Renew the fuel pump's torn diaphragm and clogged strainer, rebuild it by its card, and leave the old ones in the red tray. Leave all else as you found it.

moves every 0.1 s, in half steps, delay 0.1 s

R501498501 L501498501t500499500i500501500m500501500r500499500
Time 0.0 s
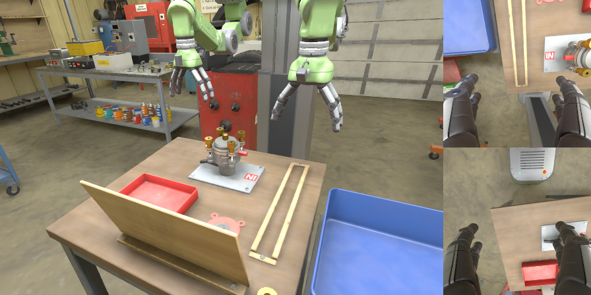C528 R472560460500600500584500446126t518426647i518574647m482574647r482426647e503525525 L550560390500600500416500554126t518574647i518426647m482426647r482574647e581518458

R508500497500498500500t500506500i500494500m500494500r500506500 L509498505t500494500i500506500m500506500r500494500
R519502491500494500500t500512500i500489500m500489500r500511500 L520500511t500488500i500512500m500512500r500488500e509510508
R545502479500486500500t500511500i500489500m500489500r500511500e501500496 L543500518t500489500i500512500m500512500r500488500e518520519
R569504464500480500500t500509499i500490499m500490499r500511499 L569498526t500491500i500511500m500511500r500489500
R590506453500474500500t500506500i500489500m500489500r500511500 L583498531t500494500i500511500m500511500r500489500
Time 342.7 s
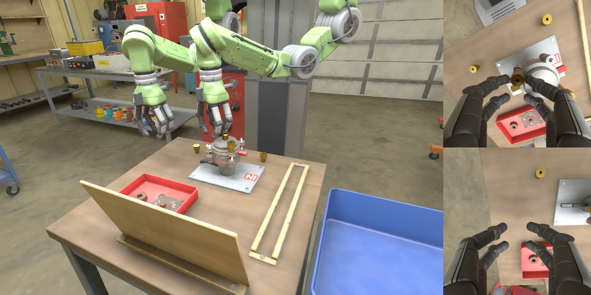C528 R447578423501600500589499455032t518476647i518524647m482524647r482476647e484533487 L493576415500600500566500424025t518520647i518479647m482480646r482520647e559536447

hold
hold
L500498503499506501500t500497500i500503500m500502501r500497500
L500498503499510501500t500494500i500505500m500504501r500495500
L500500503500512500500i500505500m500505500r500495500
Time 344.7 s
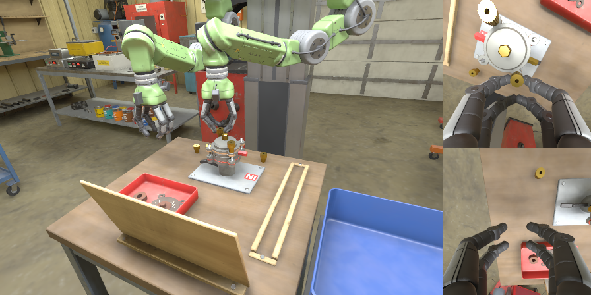C528 R447578423501600500589499455032t518476647i518524647m482524647r482476647e484533487 L497576423500600500401500517015t518515646i518484646m482495642r482505642e567526452

L515498492500606500500t500479490m500519489r500482489
L512498490500606500500
L511496488499604501500i500530485m500518490r500482490
L508496488499598501500
L504498490499562499500
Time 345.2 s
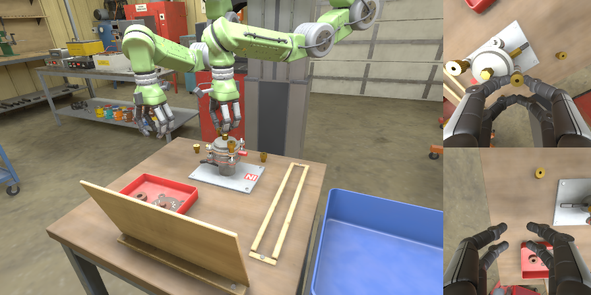C528 R447578423501600500589499455032t518476647i518524647m482524647r482476647e484533487 L500576420499600500460500592016t519515646i518484646m482494642r482505642e570521453

hold
hold
L500498500499500501500
hold
hold
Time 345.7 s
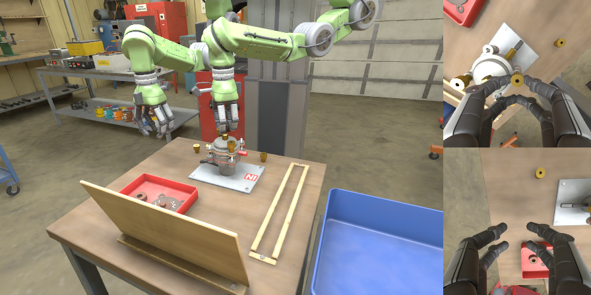C528 R447578423501600500589499455032t518476647i518524647m482524647r482476647e484533487 L501576419500600500477500597015t519515646i518484646m482494642r482505642e570521453

Re500498500 L501496499500518500500e497512497
Re500496500 L501496496500536500500e497518497
L500498497500526500500
Lt499479491i501529486m500518491r500483491
hold
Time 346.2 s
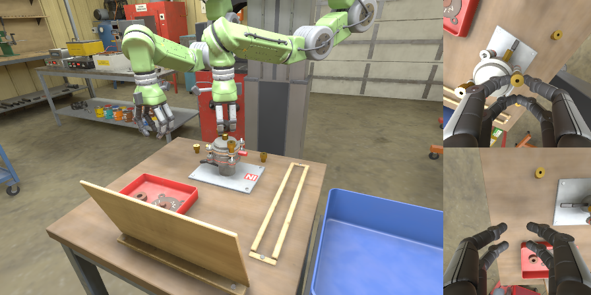C528 R447578423501600500589500455032t518476647i518524647m482524647r482476647e484533487 L501576419500600500494500600016t519515646i518484646m482494642r482505642e569523452

hold
L501498501499498501500t500489496i501515494m500509496r500491496
L500496503499488501500t500500499i500501500m500500499r500499500
L499494507500458500500t500501500i500499500m500499500r500501500
L498494511500428500500t500501500i500498500m500499500
L496496516500414500500t500501499m500499499r500502499
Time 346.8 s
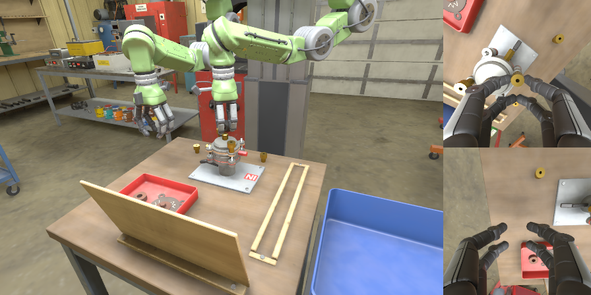C528 R447578423501600500589499455032t518476647i518524647m482524647r482476647e484532488 L500575419500600500473500596019t519518647i518483646m482493643r482507643e569524452

L495500514500412500500t500502499i500497499m500498499r500502499
L493502513501412501500m500498500r500502500
L493504510501418501500
L496504507500448500500i500499500m500496501r500504501
Li500500501m500493503r500508503
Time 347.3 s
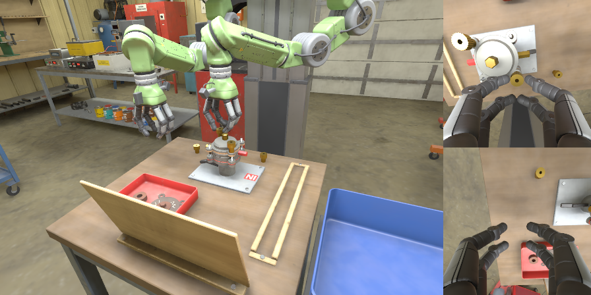C528 R447578423501600500589499455032t518476647i518524647m482524647r482476647e484533488 L498576422500600500415500553024t519520646i518480646m482491643r482509643e568528452

Lm500492503r500509503
Lm500493503r500508503
Lm500495501
Lr500503501
hold
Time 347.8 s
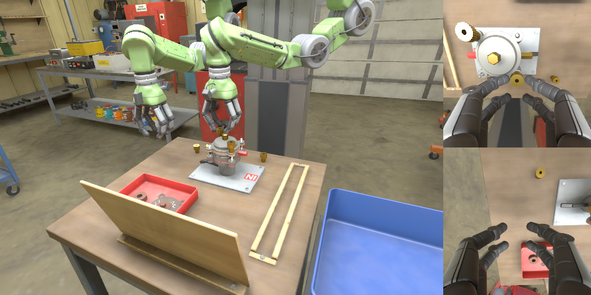C528 R447578423501600500589499455032t518476647i518524647m482524647r482476647e484533488 L498576422500600500411500547025t519520646i518480646m482481646r482519646e568529452

L503500500
hold
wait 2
L501498501500504500500t500496500i500505500m500504500r500495500
L503498500500508500500
L503498500500510500500t500496501i500505500r500495500
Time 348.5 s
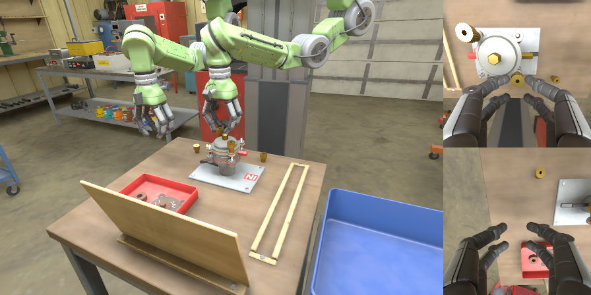C528 R447578423501600500589499455032t518476647i518524647m482524647r482476647e484533488 L498576422500600500412500548023t519519646i518480647m482481646r482519647e568529452

L504498501500518500500t499500500i500501499m500501500r500499499
Re500498500 L508498497500550500500t500492497i500513495m500511496r500488495e504500501
L511500491500584500500t500484492i500525488m500522490r500477489
L511500488500600500500t500478489i500532483m500528485r500472485
Re500498500 L508498488500594500500i500531484m500520489r500481489e504494498
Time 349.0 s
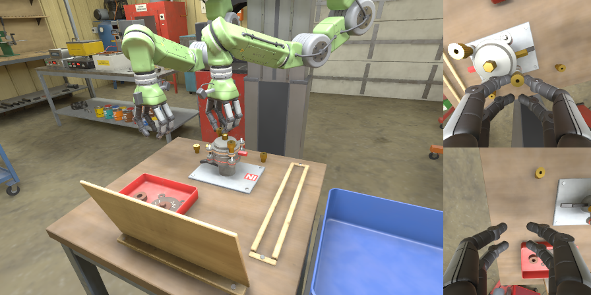C528 R447578423501600500589499455032t518476647i518524647m482524647r482476647e484532488 L500576421500600500437500577017t519517646i518483646m482493643r482506642e569528452

L508498494500558500500t499477489i500531484m500520489r500481489
L506498500499522501500
hold
L503498503500500500500
hold
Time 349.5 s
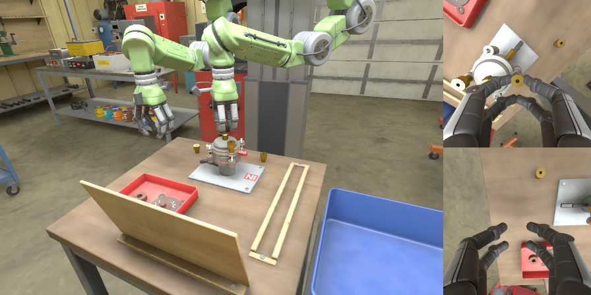C528 R447578423501600500589499455032t518476647i518524647m482524647r482476647e484532488 L500576419500600500477500597015t519515646i518485646m482494642r482504642e569527452

L503498500500502500500
L504498498500518500500
L504498496500534500500
L503498497500526500500
hold
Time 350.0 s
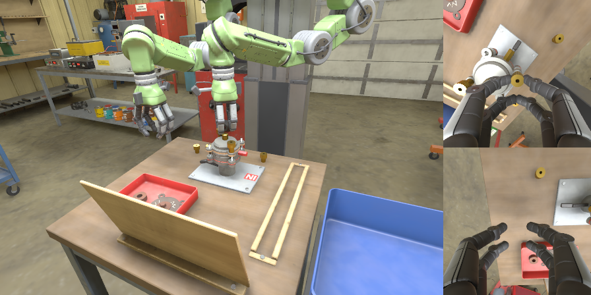C528 R447578423501600500589499455032t518476647i518524647m482524647r482476647e484532488 L501576418500600500492500600015t519516646i518485646m482494642r482504642e569526452

hold
Lt499483493i500524489m500515492r500485492
L501500501499502501500t500494498i500509497m500505498r500495498
Lt500501500i500499500m500499500r500501500
L501496501500500500500t500501500i500499500m500499500r500501500
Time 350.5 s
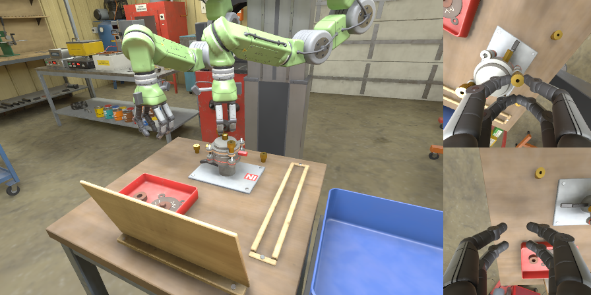C528 R447578423501600500589499455032t518476647i518524647m482524647r482476647e484532488 L501576418500600500494500600016t520516646i518484646m482494642r482505642e569526452

L501486501t500502500i500499500m500499500r500502500
L501472501500496500500t500502500i500499500m500498500r500502500
L504456498500488500500t500505500i500495500m500492501r500508501
L508450497500476500500t499505500i500494500m500489502r500513502
L518464487500452500500m500488503r500513503
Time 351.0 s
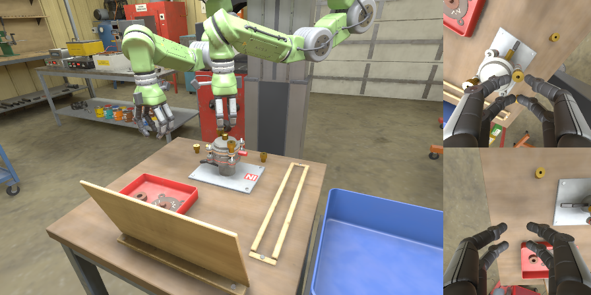C528 R447578423501600500589499455032t518476647i518524647m482524647r482476647e484532488 L501570418500600500490500599023t520520646i518481646m482490643r482509643e569523452

L526482475500430500500m500491502r500510503
L533498468500414500500m500494502r500506502
R503498500500498500500 L537508463501404499500
R510498495500490500500 L538510462501400499500
R519496491499478501500 L535510462500400500500r500501500
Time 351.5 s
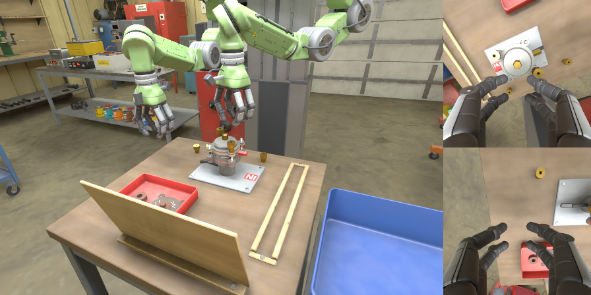C528 R447578423501600500590499456032t518476647i518524647m482524647r482476647e484532487 L509566410500600501423499564031t519524646i518476646m482477647r482523646e571526451

R536492485499460501500 L537510463499402499500
R553488476500440500500 L537512463499402499500e510512498
R568484468501420501500e511486488 L537512463500400500500e508506497
R578482463500408500500 L538510462500400500500e507508496
R582482465500402500500 L538510462499402499500e503512494
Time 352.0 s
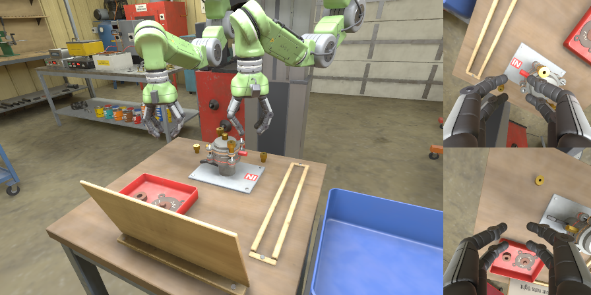C528 R458575417500600500600500500032t518476647i518524647m482524647r482476647e487529487 L518569401500600500401500485031t519524646i518476646m482476647r482524646e573529450

R584482466500402500500 L537510463499402499500e501510493
R582482470499400499500e508488491 L537512463500400500500e504510493
R580482473500402497500e514492483 L536510465500400500500e501512490
R577482476501402499500e513488480 L536510465500400500500e501510490
R573480475500400500500e515486478 L537510463499402499500e500508489
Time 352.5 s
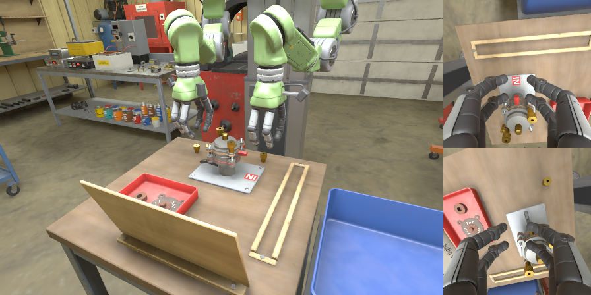C528 R480571408500600500560500580032t518476647i518524647m482524647r482476647e490525483 L528573390499600501455500411031t519524646i518476646m482476647r482524646e574532448

R571482476499400499500e515488478 L537510463499402499500e500506494
R569482476499402499500 L537510463500400500500e498514485
R564482478499404499500 L535510462500400500500e496518480
R557486480500408497500e515486475 L536510465500402500500e498508487
R546498483500422500500 L533508468499412499500
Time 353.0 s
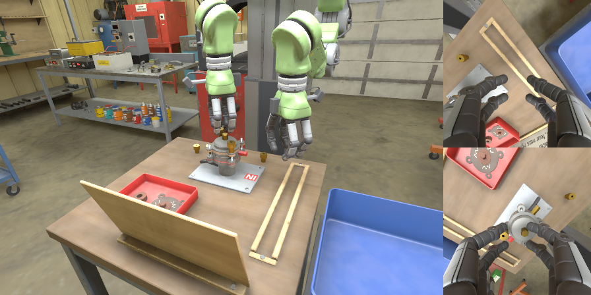C528 R500566401499600500471500596032t518476647i518524647m482524647r482476647e495520477 L538576380499600500545501411031t519524646i518476646m482476647r482524646e574535444

R534516488500442500500 L527508474499424499500
R518534492499468499500 L519506482500446500500
R506546500 L510502490500468500500
R500540503499498499500 L504500498500484500500
R499526504 L500498503
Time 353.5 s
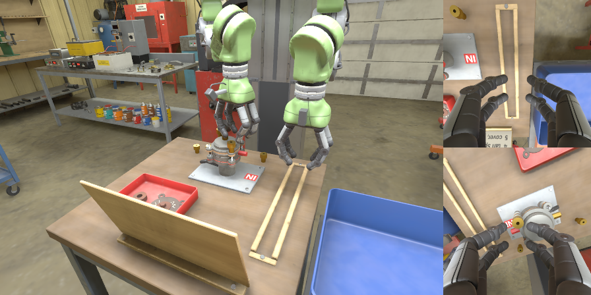C528 R508572398500600500432499573032t518476647i518524647m482524647r482476647e497522473 L545578373499600500588501453031t519524646i518476646m482476647r482524646e574537441

R497512503
hold
hold
hold
hold
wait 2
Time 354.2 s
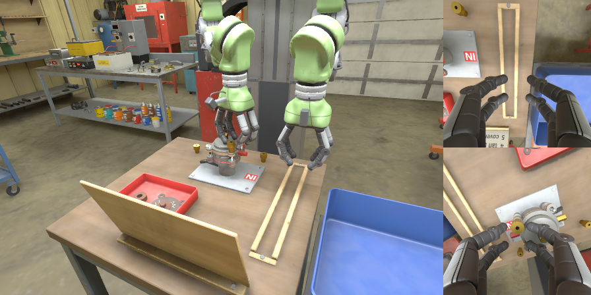C528 R507576398500600500431500573032t518476647i518524647m482524647r482476647e497524474 L545578373499600500589501455031t519524646i518476646m482476647r482524646e574537441

R499498504 L497498503
hold
L500498503
hold
Rt500503500i500497500m500497500r500503500
R501500501500502500500t500505500i500492500m500495500r500505500
Rt500505500i500495500m500495500r500505500
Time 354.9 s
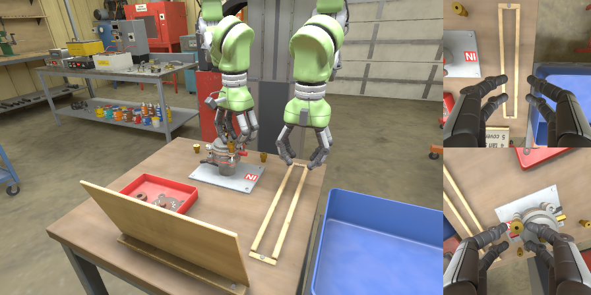C528 R507576398500600500432500573029t518478647i518523647m482522647r482478647e497524474 L545578373499600500589501455031t519524646i518476646m482476647r482524646e574537441

R500498500500504500500t500505500i500495500m500495500r500505500
R500498500500508500500t500505500i500495500m500495500r500505500
R501498501500512500500t500501500i500498500m500499500r500501500
R501498501500520500500t500508496i500487494m500488495r500512495
R504500496500552500500t500516492i500475488m500477489r500523489
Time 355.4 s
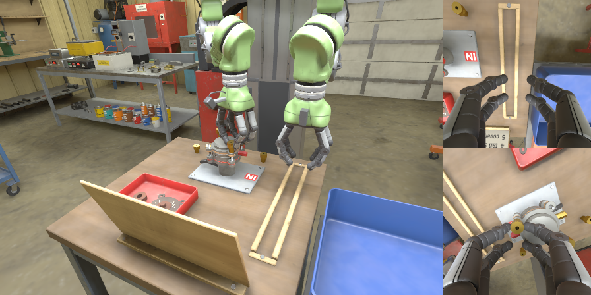C528 R508576398500600500438500578019t518483647i518518647m482516647r482484647e497524473 L545578373499600500589501455031t519524646i518476646m482476647r482524646e574537441

R505500488500586500500t500522489i500469483m500472484r500528484
R504498487499602501500i500470484m500481489r500519489
R502498486499604501500t500522490i500469484m500481490r500519490
R498498487500604500500
R495496487499604499500
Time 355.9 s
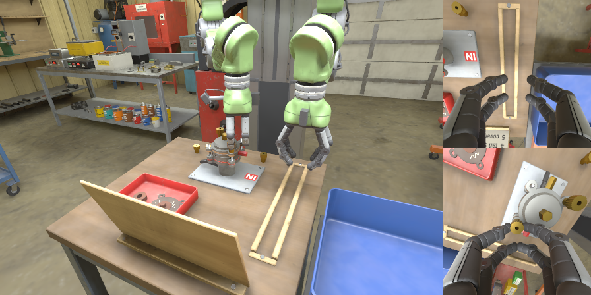C528 R508576394500600500526500597015t518485646i518516646m482505642r482495642e498528469 L545578373499600500589501455031t519524646i518476646m482476647r482524646e574537441

R491496489499606499500
R490498490500606500500
R488498492500604500500
R486496495500604500500
R484498499500606500500
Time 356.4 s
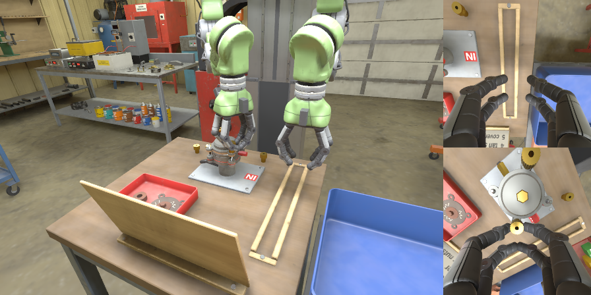C528 R505576391500600500595500531015t517485646i518516646m482505642r482495642e497532465 L545578373499600500589501455031t519524646i518476646m482476647r482524646e574537441

R485498502500604500500
R485496505500606500500
R485496508500606500500e493504502
R488498510500606500500e493504504
R488498513500606500500
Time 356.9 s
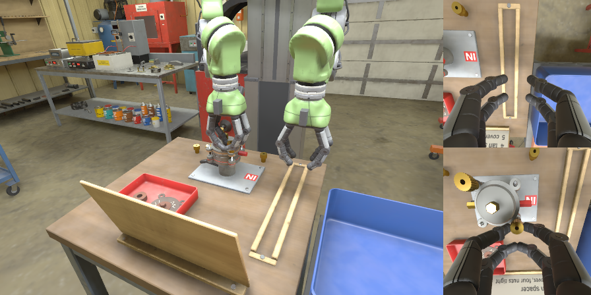C528 R501576391500600500584500446015t517484646i518516646m482505642r482495642e496535465 L545578373499600500589501455031t519524646i518476646m482476647r482524646e574537441

R491496516500606500500
R493498516500598500500e499502507
R502498513501562499500t503522489i499469484e500496506
R507498510501522499500t503521490i498472486m500482490r500518490e501496501
Rt503520490i498472486m500483491r500517491e501500499
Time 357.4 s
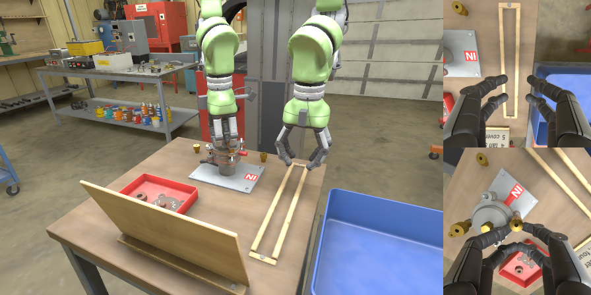C528 R498576394499600500523500403014t517485646i518515646m482505642r482495642e495537467 L544578373500600500589500455031t519524646i518476646m482476647r482524646e574537441

Rt502520491i498473486r500516491
R512498505501502499500t502519491i498473487m500484492r500515492
R512498508501518499500i498474487m500485492
R510498510499532499500t502518491i498474487e500494506 Le498502496
R512498508500524497500i497475488
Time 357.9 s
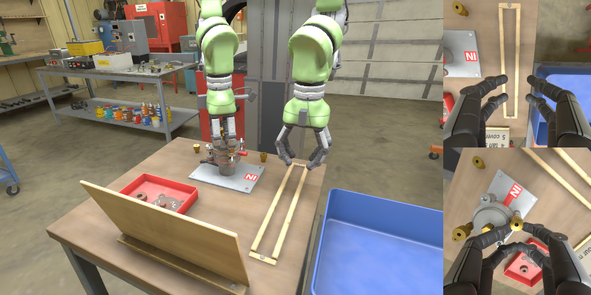C528 R498576394499600500513500401013t517485646i518514646m482505642r482495642e495537467 L544578373500600500589500455031t519524646i518476646m482476647r482524646e574537441

R514498505501508499500t502517492i497477489m500486493r500514493
Rt501517492i497477489
Rt501518492i497476489m500485492r500515492
Rt501514494i498482492m500488494r500512494
R516498504500500497500t501505498i499493498m500496498r500504498
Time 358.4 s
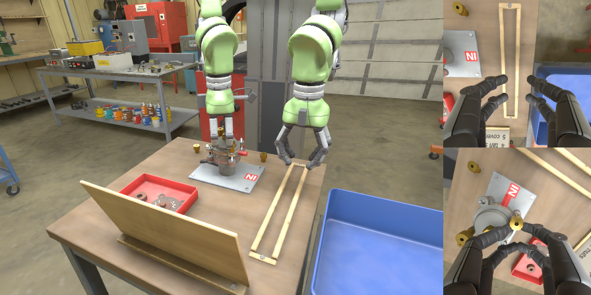C528 R497576395499600500505500400012t517486646i518514645m482505642r482495642e495536468 L544578373500600500589500455031t519524646i518476646m482476647r482524646e574537441

Rt500499500i500501500m500501500r500499500
Rt500499500i500501500m500501500r500499500
R511496502t500499500i500500499m500502500r500498500
R504486501t500499499i500500499m500502500r500498500
R499472501500496500500t501495499i500504499m500508501r500492501
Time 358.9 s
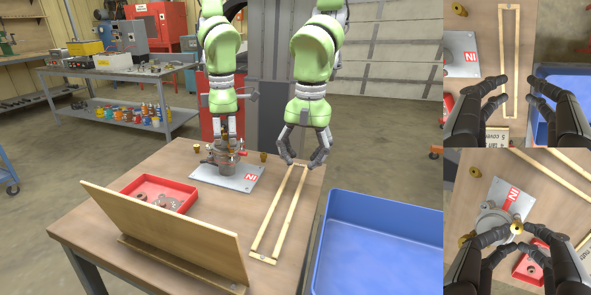C528 R500575395500600500505500400020t517482646i518518646m482508643r482492643e495536468 L545578373499600500589501455031t519524646i518476646m482476647r482524646e574537441

R497452503500492500500t501493500i500507500m500512503r500488503
R495442509500486500500t501494501i500506501m500512503r500488503
R489450515500464500500t500498501m500509502r500491502
R485466522500438500500m500506501r500494501
R481484529501420501500
